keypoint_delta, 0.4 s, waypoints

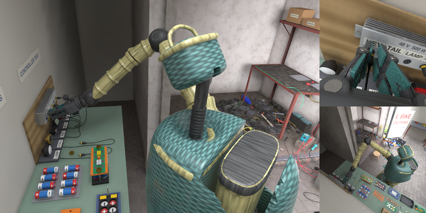R -558 691 1057, -90 40 -17, -18 0 98, 12. Base. Camera 896, 2 50 86, 100 -4 0

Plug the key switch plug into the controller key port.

R494499500499500509503500484 B500500500
